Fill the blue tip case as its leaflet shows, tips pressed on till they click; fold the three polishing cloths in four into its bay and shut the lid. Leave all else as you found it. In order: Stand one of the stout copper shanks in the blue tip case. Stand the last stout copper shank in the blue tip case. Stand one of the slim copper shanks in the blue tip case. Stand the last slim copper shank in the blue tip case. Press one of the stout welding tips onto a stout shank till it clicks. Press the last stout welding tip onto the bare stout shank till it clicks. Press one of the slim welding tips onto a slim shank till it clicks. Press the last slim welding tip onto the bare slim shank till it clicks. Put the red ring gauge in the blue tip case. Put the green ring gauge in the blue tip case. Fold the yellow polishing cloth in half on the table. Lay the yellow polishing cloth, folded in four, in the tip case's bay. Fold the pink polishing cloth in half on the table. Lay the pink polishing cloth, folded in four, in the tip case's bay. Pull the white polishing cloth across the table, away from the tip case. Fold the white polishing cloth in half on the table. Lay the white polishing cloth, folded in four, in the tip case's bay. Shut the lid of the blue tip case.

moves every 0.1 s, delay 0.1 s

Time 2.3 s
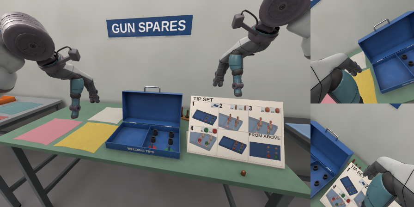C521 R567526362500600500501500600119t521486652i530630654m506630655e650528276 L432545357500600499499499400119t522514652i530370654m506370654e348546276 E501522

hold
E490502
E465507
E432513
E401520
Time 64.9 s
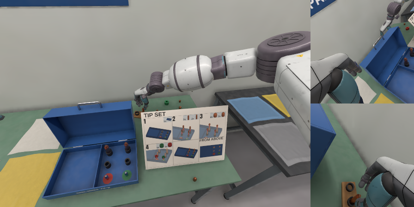C541 R477635396500600500426500568029t521534653i530582654m505583654e594533339 L362573299500600500473500404119t522514652i530370654m506370654e342518162 E490542

R500506500
R500506500
R500506500
R500506500
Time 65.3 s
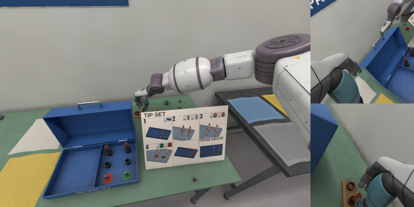C541 R477638396500600500426500568029t521534653i530582654m505583654e594535339 L362573299500600500473500404119t522514652i530370654m506370654e342518162 E490542

R500506500
R500506500
R500506500
R500505500
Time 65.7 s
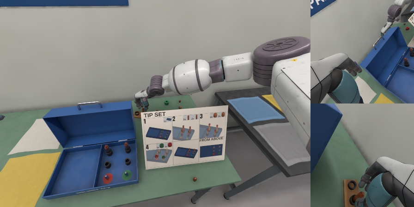C541 R477640396500600500426500568029t521534653i530582654m505583654e593536339 L362573299500600500473500404119t522514652i530370654m506370654e342518162 E490542

R500505500
R500506500
R500506500
R500506500
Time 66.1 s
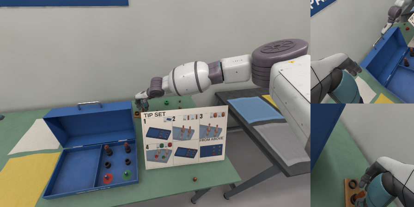C541 R477643396500600500426500568029t521534653i530582654m505583654e593538340 L362573299500600500473500404119t522514652i530370654m506370654e342518162 E490542

R500504500
hold
R500500500
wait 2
Rt500503500i500498500m500497500
Rt500505500i500497500m500495500
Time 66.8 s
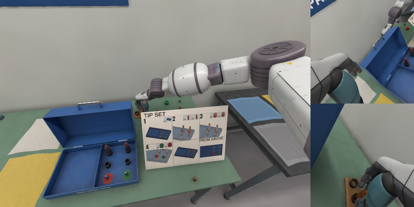C541 R477644396500600500426500568028t521534653i530582654m505582654e593539340 L362573299500600500473500404119t522514652i530370654m506370654e342518162 E490542

hold
Rt500504500i500497500m500495500
Rt500504500i500497500m500495500
Rt500504500i500497500m500495500
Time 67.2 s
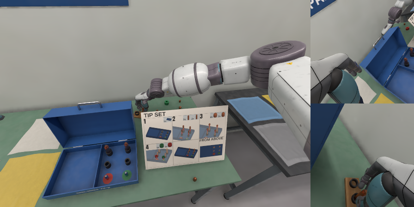C541 R477644396500600500426500568018t522539653i530579654m506577654e593539340 L362573299500600500473500404119t522514652i530370654m506370654e342518162 E490542

Rt500504500i500497500m500495500
Rt500504500i500497500m500495500
Rt500504500i500497500m500495500
Rt500499500i500496501m501500500
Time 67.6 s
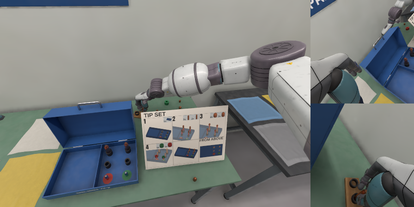C541 R477644396500600500426500568009t522543653i530574654m505571655e593539340 L362573299500600500473500404119t522514652i530370654m506370654e342518162 E490542

hold
Ri500495500m500501499
Ri500493500
Rt500502499i500498499
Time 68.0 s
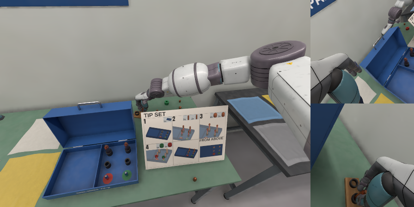C541 R477644396500600500426500568009t522542653i530571655m506571654e593539340 L362573299500600500473500404119t522514652i530370654m506370654e342518162 E490542

Rt500507498i499497498m500498499
Rt501510497i499497498m500497499
Rt501511497i500496498m500496498
Rt500509498
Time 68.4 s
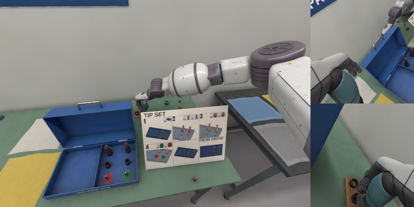C541 R477644396500600500426500568005t522544652i530569654m505572654e593539340 L362573299500600500473500404119t522514652i530370654m506370654e342518162 E490542

Ri500495498m501495498
Rt500507498
Ri499497499
R500499500
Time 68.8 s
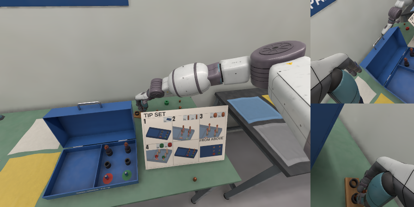C541 R477644396500600500426500568004t522545653i530567654m506572654e593539340 L362573299500600500473500404119t522514652i530370654m506370654e342518162 E490542

R500496500
R500494500
R500493500
R500494500
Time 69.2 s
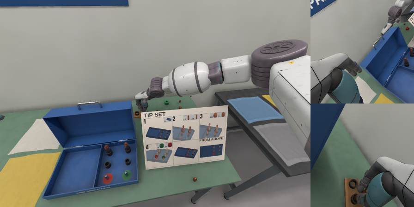C541 R477642396500600500426500568004t522545653i530568654m506572654e593538340 L362573299500600500473500404119t522514652i530370654m506370654e342518162 E490542

R500494500t500508498i500496499m500494498
R500494500t500510497i500495498m500493497
R500494500t500511496i500494498
R500494500m501493497e499493500
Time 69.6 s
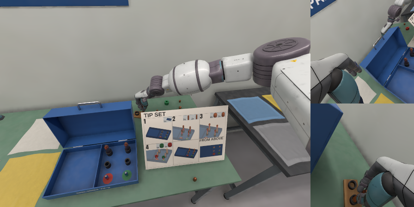C541 R477640396500600500426500568003t522546653i530567654m505571654e594537339 L362573299500600500473500404119t522514652i530370654m506370654e342518162 E490542

R500494500
R500494500m501492497
hold
hold
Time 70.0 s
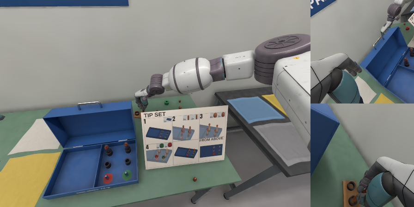C541 R477638396500600500426500568003t522546652i530566653m505571655e594535339 L362574299500600500473500404119t522514652i530370654m506370654e342518162 E490542

hold
R500496500
R500489500
R500478500
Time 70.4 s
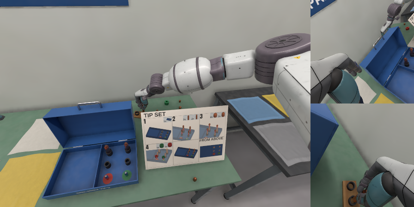C541 R477637396500600500426500568003t522546652i530566653m505571655e594534339 L362573299500600500473500404119t522514652i530370654m506370654e342518162 E490542

R500469500
R500461500
R500457500499501500500e505475495
R500454500499502501500t499511497i499497499m501492496e505472494
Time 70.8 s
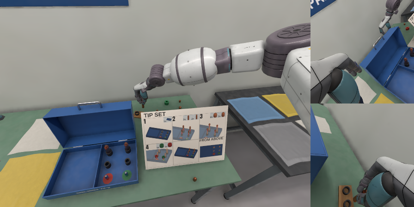C541 R478623396500600501426500568003t522546652i530566653m505571655e596528338 L362573299500600500473500404119t522514652i530370654m506370654e342518162 E490542

R500454500
R500455500500502500500
R500454500
R500454500499502500500
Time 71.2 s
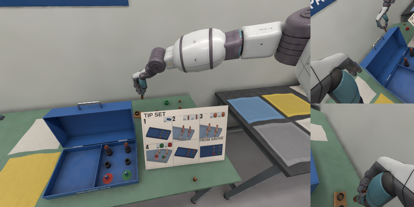C541 R477604396499600500429499570003t522546653i530567654m505571655e598518335 L362573299500600500473500404119t522514652i530370654m506370654e342518162 E490542

R500455500e502476494
R500455500500502500500
R499454499
R499459494500503499500
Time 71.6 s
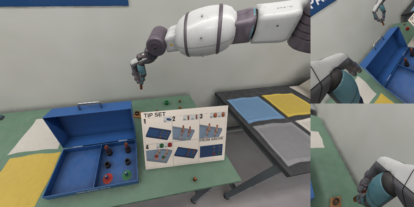C541 R478584396499600500430499572003t522546653i530567654m505571655e600508332 L362573299500600500473500404119t522514652i530370654m506370654e342518162 E490542

R499465488499504499500
R497475476499505500500e502479491
R496484465500507500500t498511496m501491495
R496490458500508500500
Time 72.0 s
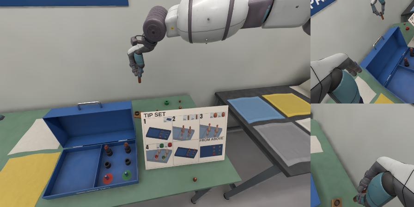C541 R477571389499600499435500576003t522546653i530567654m505571654e601500329 L362573299500600500473500404119t522514652i530370654m506370654e342517161 E490542

R495491456500508500500
R495492456500508500500e499482492
R495492456500508499500e496479492
R493495456499508499500e492481494
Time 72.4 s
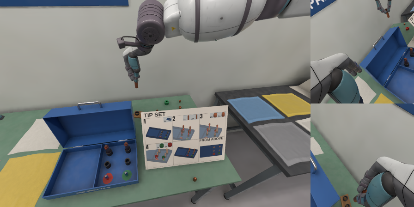C541 R475568370499600500445499583003t522546652i530567654m505571654e602493325 L362573299500600500473500404119t522514652i530370654m506370654e342518162 E490542

R490499456499508499500e488483497
R487503458499508499500e481484500
R484506460500507500500e476485502
R482511460499507500500
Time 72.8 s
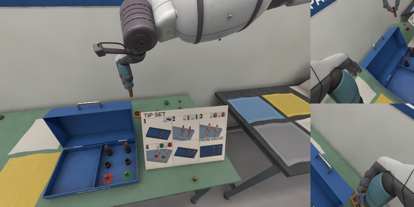C541 R471568352499600500455500589003t522546652i530567654m505571654e598485323 L362573299500600500473500404119t522514652i530370654m506370654e342518162 E490542

R481511460499507499500
R482511460500507499500
R482511460500507500500e461489504
R482511460500507500500e458489503
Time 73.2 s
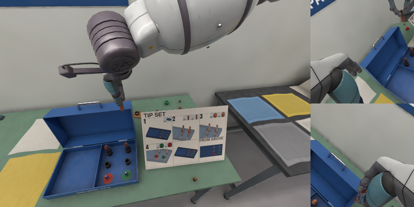C541 R464573335499600500465500594003t522546652i530567654m505571654e584481326 L362574299500600500473500404119t522514652i530370654m506370654e342518162 E490542

R482512460499507499500e455489502
R482515463499507499500
R482518468500507500500t497511496i500497499
R482527477500506500500
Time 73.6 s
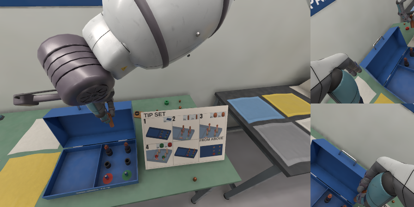C541 R456578319500600500475500597003t522546652i530567654m505571654e566477327 L362573299500600500473500404119t522514652i530370654m506370654e342518162 E490542

R483535486499505500500
R483539491499504500500e457519509
R484540492500504500500e458520508
R484541492500504500500e458524507
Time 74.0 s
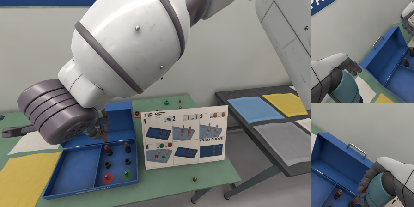C541 R448595312500600499483500599003t522546652i530567654m505571654e542485331 L362573299500600500473500404119t522514652i530370654m506370654e342518162 E490542

R484542492500505500500
R484541493501505500500
R485541494500504500500
R487542495500503500500e478553514 Le500501500
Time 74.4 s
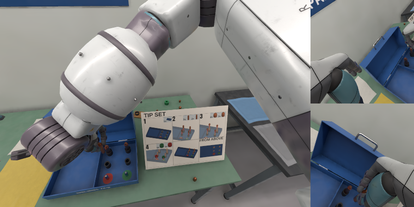C541 R442611309500600500490500599003t522546652i530567654m505571654e530494333 L362573299500600500473500404119t522514652i530370654m506370654e342518162 E490542

R491542498500502500500e492572520
R496540500e497561515
R499534502e498546508
R499524502501500501500e502535506
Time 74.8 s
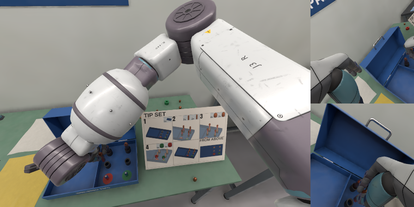C541 R438630309500600499492501600003t522546652i530567654m505571654e523521340 L362573299500600501473500404119t522514652i530370654m506370654e342518161 E490542

R500516499e504529505
R500506500e503514502
hold
hold
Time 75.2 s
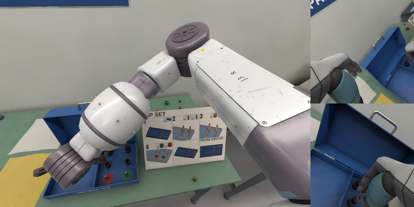C541 R438634309500600500492500600003t522546652i530567654m505571654e525529341 L362573299500600500473500404119t522514652i530370654m506370654e342518162 E490542

hold
hold
R499500500501500499500
R499502499502500499500
R499503499502500499500e496507500
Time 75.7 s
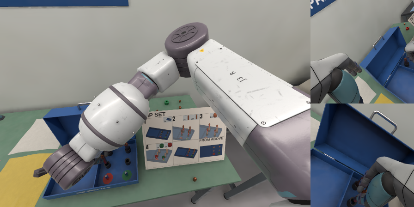C541 R438634309500600500492500600003t522546652i530567654m505571654e524529341 L362574299500600500473500404119t522514652i530370654m506370654e342518162 E490542

R500503499502500499500e499514501
R500503499502500499500e498516500
R499503499502500499500e498515500
R499504499502500498500e498516500
